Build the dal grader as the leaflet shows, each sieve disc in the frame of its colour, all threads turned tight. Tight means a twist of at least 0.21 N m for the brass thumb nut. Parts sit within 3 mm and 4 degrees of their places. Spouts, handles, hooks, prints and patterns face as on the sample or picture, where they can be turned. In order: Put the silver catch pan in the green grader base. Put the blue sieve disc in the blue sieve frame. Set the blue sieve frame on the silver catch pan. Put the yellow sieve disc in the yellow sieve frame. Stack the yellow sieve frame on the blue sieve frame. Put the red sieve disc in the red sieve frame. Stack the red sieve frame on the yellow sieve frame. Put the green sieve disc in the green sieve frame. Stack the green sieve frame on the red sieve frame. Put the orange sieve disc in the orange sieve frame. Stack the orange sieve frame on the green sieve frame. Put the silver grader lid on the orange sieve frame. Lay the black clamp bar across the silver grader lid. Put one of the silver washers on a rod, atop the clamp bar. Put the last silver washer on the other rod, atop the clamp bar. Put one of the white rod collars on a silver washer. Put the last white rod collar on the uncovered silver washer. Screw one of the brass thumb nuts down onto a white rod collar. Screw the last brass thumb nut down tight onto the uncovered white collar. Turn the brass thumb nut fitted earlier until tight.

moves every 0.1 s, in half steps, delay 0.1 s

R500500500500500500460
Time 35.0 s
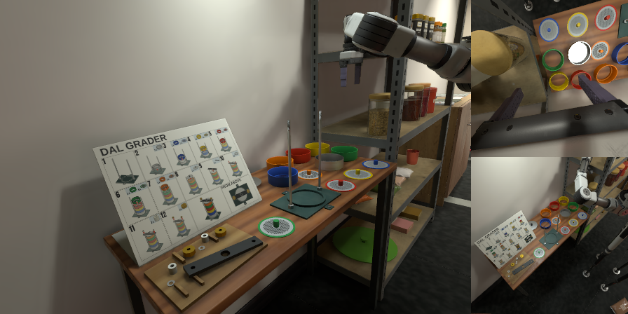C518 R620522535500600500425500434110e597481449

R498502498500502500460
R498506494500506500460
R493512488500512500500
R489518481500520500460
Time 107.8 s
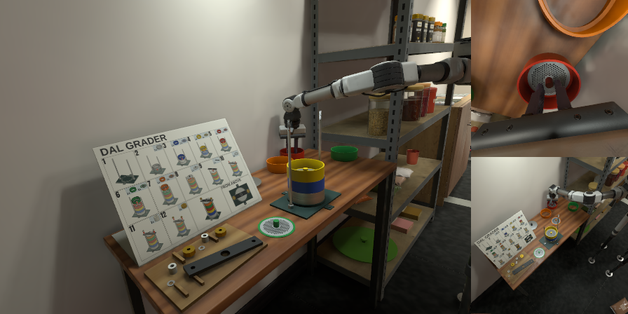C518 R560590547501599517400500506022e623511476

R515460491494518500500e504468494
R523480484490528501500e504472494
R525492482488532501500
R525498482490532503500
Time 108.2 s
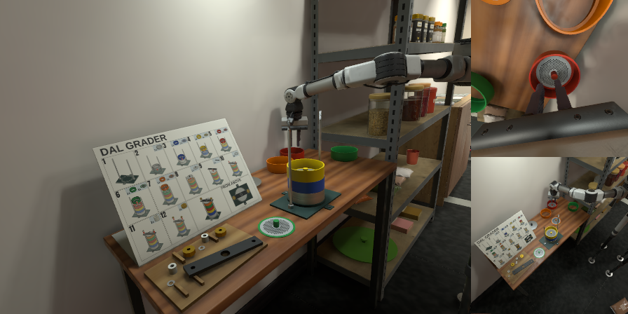C518 R564584544502599510403500524022e624506474

R525502484490534503500
R525502482490534503500
R525502482490532503500
R519512485490526503500e504490494
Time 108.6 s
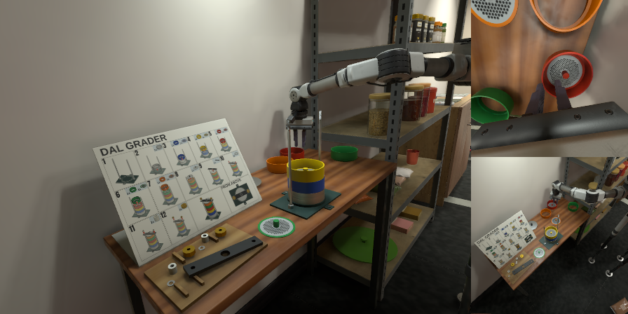C518 R569585540501600503412500547022e625504471

R511530491494518502500
R506542498498510502500
R504546498
R500540500e496516506
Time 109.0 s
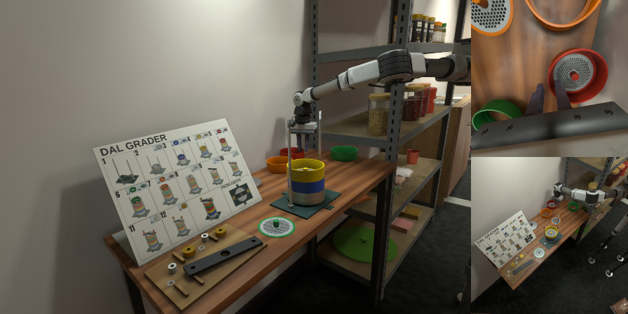C518 R571592539500600500416500555022e625507470

R500532500
R500520500
R500508500
hold
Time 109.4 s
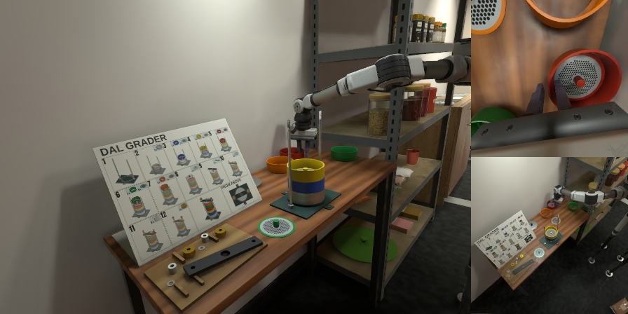C518 R571597539500600500416500555022e624509471

R500500500
hold
R500500500500500500478
hold
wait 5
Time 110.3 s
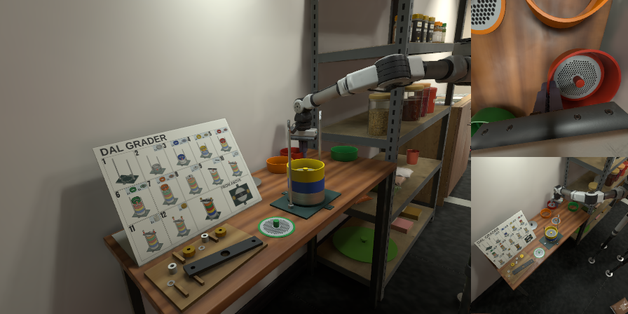C518 R571597539500600500416500555003e624509471

hold
R500494500
R500482500
R498462496
R493440488
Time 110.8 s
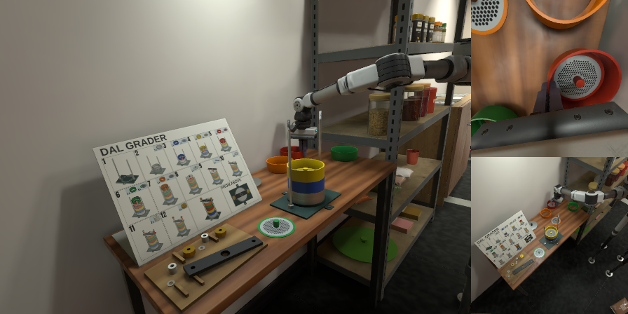C518 R571593539500600500416500555003e625507470

R484430469e511460481
R472432444500502500500
R463442424
R456454413
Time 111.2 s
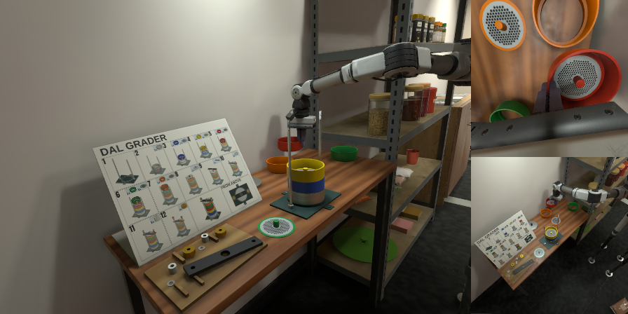C518 R565579528500600500417500556003e628500464

R454462409e514486471
R454466407500502500500
R454466407
R458468405
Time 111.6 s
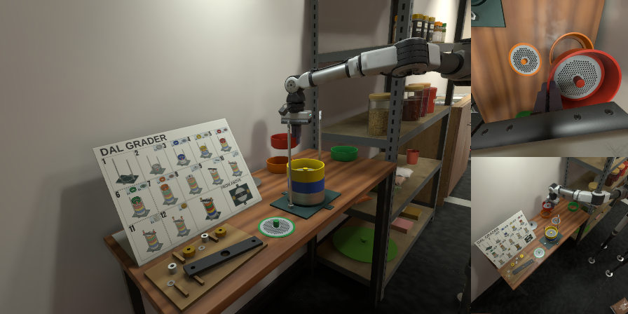C518 R555571508500600501417500556003e630499459

R460468404e505494488
R462466404498502500500e507492491
R465464402e504496494
R469468402e504502494
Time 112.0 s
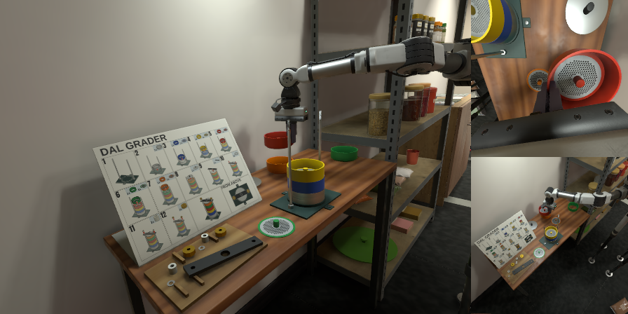C518 R546564487500600500418500557003e631498456

R473468402500502500500e504504496
R479466399e502502498
R489464398e506496494
R503466400e515490481
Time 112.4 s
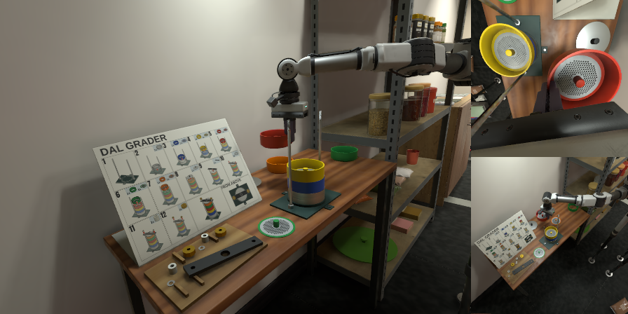C518 R542557465500600501419500558003e632499455

R524468402500502500500e531484458
R548474409e552476430
R563486418e567476417
R569502421500500500500e571484417
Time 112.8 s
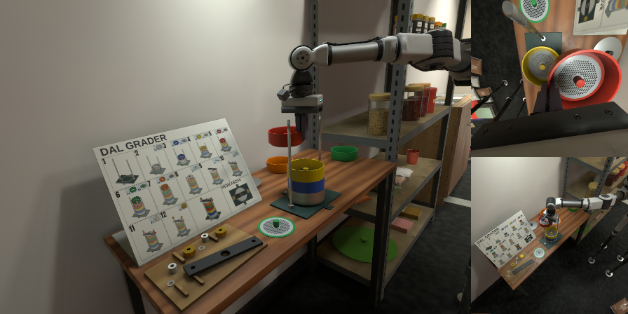C518 R551552445500600500419500559003e641494442

R558528438e558500434
R534554464e533516460
R513560485e513524481
R504546496e503520492
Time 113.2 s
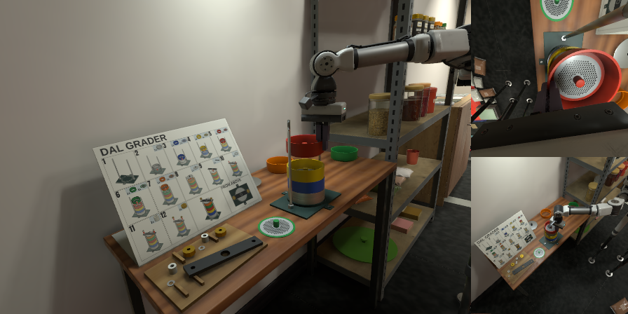C518 R559561436500600501419500559003e649496432

R500524500
R500510500
hold
hold
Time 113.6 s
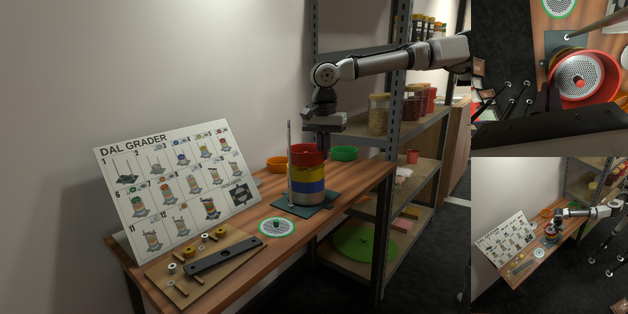C518 R559564436500600500419500559003e649498432

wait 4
R500500500
R500504500
R498508502
R498510502
R500510500
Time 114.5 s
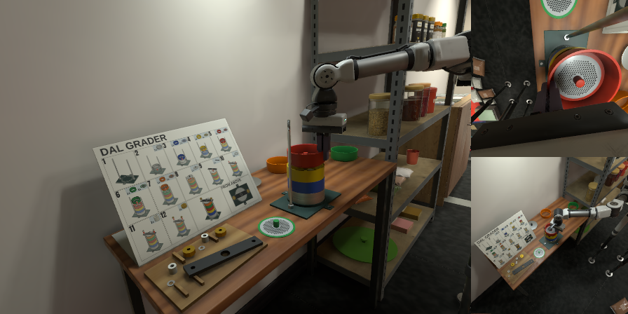C518 R559566436500600501419500559003e649499432

R500510498
R500510500
R500510500
R500508500
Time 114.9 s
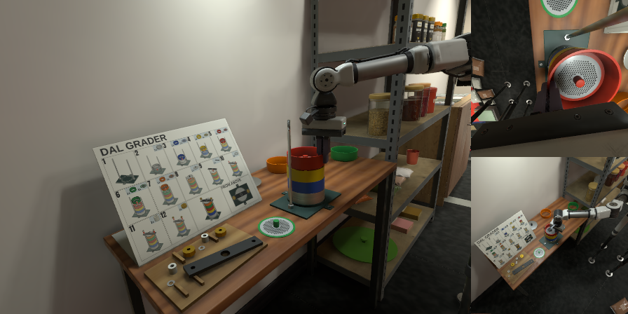C518 R559568436500600501419500559003e649500432

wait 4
R500502500
hold
R500502500500502498500
hold
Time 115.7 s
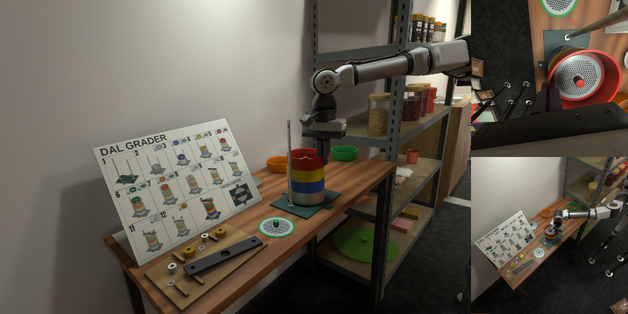C518 R559569436500600500419500559003e649501432

hold
R502502500500500500516
hold
hold
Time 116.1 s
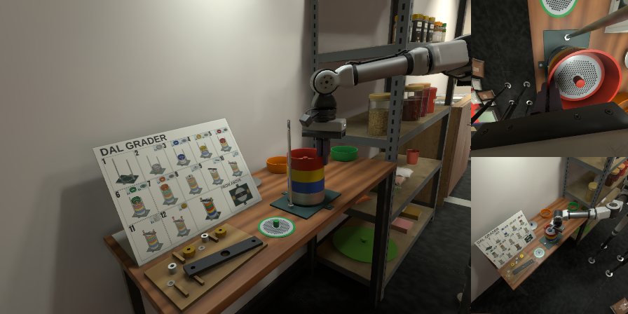C518 R559569436500600500419500559003e649500431

hold
hold
hold
hold
R500488500
